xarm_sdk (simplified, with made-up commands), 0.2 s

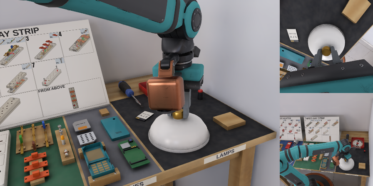R 484 10 68, 0 0 -100, 24 -97 0, 29. Camera -18 -269 369, 72 57 -39, 59 -80 -7
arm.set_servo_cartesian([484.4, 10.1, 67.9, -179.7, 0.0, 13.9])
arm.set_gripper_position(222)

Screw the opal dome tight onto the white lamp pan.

arm.set_servo_cartesian([483.9, 9.8, 68.1, -179.7, 0.0, 13.6])
arm.set_gripper_position(90)
